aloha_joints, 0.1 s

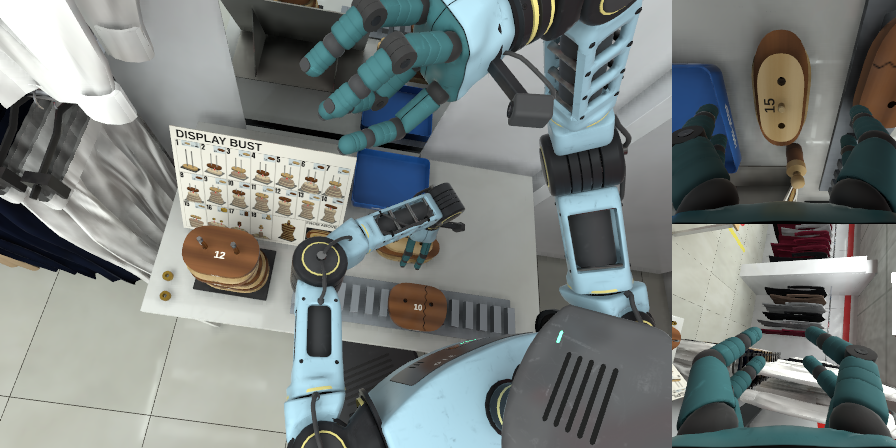R joints 114 1 -39 61 116 -73 -13, 365 139 767, -12 96 -25, -2 25 97, 44, tips 19 -30 131, 19 30 131, -19 30 131, -19 -30 131. L joints 76 -12 -98 71 79 -81 56, 380 -143 95, -1 1 -100, -88 47 1, 112, tips 19 75 126, 19 -74 126, -19 -74 126, -19 74 127. Torso joints 730. Base. Camera 203 226 1006, 28 -20 -94, -35 -93 9
[1.326, -0.214, -1.713, 1.232, 1.374, -1.419, 0.984, 1.00, 0.019, 0.075, 0.126, 0.019, -0.074, 0.126, -0.019, -0.074, 0.126, -0.019, 0.074, 0.127, 1.998, 0.025, -0.674, 1.073, 2.026, -1.282, -0.225, 0.40, 0.019, -0.030, 0.131, 0.019, 0.030, 0.131, -0.019, 0.030, 0.131, -0.019, -0.030, 0.131, 0.730, 0.000, 0.000, 0.000]

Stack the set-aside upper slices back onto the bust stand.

[1.311, -0.240, -1.720, 1.200, 1.357, -1.399, 0.980, 1.00, 0.019, 0.075, 0.126, 0.019, -0.075, 0.126, -0.019, -0.074, 0.126, -0.019, 0.074, 0.127, 1.997, 0.024, -0.674, 1.074, 2.025, -1.280, -0.225, 0.40, 0.019, -0.030, 0.131, 0.019, 0.030, 0.131, -0.019, 0.030, 0.131, -0.019, -0.030, 0.131, 0.730, 0.000, 0.000, 0.000]
